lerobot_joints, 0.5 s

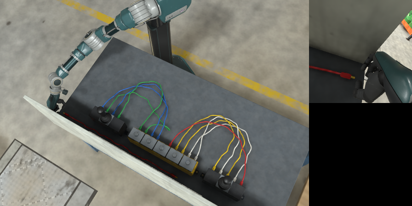R joints -35 47 63 43 77 -43 -14, 95 -815 28, 24 8 -97, 34 -94 1, 15, tips 17 26 107, 17 68 108, 7 44 74, -10 40 66, -21 39 59. Torso joints 780. Base. Camera 1044 -527 1760, -37 12 -92, 50 86 -9
{"j1.pos": -34.9, "j2.pos": 47.4, "j3.pos": 62.9, "j4.pos": 42.8, "j5.pos": 77.2, "j6.pos": -42.6, "j7.pos": -14.2, "grip.pos": 16, "thumb_x.pos": 16.8, "thumb_y.pos": 25.7, "thumb_z.pos": 106.7, "index_x.pos": 17.2, "index_y.pos": 68.1, "index_z.pos": 107.9, "middle_x.pos": 6.6, "middle_y.pos": 43.6, "middle_z.pos": 73.7, "ring_x.pos": -9.7, "ring_y.pos": 39.9, "ring_z.pos": 66.1, "little_x.pos": -21.3, "little_y.pos": 39.2, "little_z.pos": 59.5, "t1.pos": 779.9, "forward.pos": 0.0, "left.pos": 0.0, "turn_left.pos": 0.0}

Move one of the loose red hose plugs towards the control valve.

{"j1.pos": -31.6, "j2.pos": 47.4, "j3.pos": 61.2, "j4.pos": 42.2, "j5.pos": 79.8, "j6.pos": -45.4, "j7.pos": -23.3, "grip.pos": 11, "thumb_x.pos": 17.2, "thumb_y.pos": 27.0, "thumb_z.pos": 106.3, "index_x.pos": 17.7, "index_y.pos": 66.7, "index_z.pos": 107.5, "middle_x.pos": 6.6, "middle_y.pos": 43.5, "middle_z.pos": 74.3, "ring_x.pos": -9.9, "ring_y.pos": 39.9, "ring_z.pos": 66.2, "little_x.pos": -21.2, "little_y.pos": 39.2, "little_z.pos": 60.0, "t1.pos": 779.9, "forward.pos": 0.2, "left.pos": 0.1, "turn_left.pos": 0.0}
